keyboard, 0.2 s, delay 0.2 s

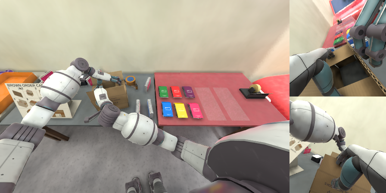R -300 524 401, -40 80 45, -22 -56 80, 56, tips 21 19 153, 30 96 155, 5 95 154. L -297 585 555, 0 100 0, -94 0 -33, 119, tips 21 43 132, 30 -153 137, 4 -157 136. Base. Head -14 52. Camera 768, 0 78 62, 100 0 0

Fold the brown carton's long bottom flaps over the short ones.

R> a3 f16 w14 k1 L> x1 thumb 0 -3 2 index 0 2 1 middle 0 2 1
